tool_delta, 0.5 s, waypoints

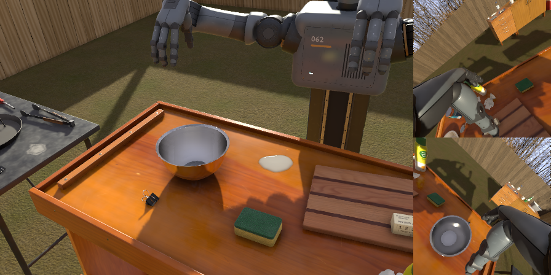R -93 347 913, 0 100 0, -41 0 -91, 96, tips 17 -13 122, 29 106 124, 6 107 125, -18 107 121. L 270 276 657, 0 100 0, 41 0 91, 96, tips 17 13 122, 29 -106 123, 6 -107 125, -18 -107 121. Camera 670, -4 56 83, 100 7 0

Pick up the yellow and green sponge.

R526520513500500500500 L500500500
